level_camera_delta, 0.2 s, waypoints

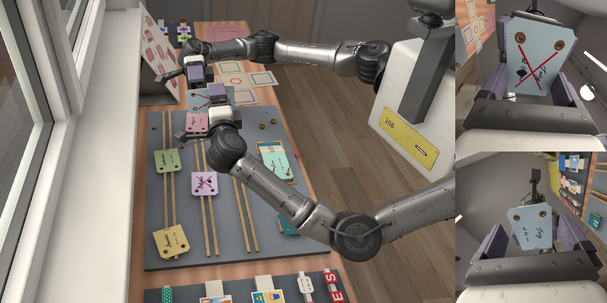R -59 577 871, 13 9 -99, 7 99 10, 88. L -8 576 836, -13 -9 99, -7 -99 -10, 75. Base. Camera 894, 2 66 75, 100 -3 0

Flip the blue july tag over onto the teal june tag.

R501500492500500500500 L500500501500500500494 B500500500
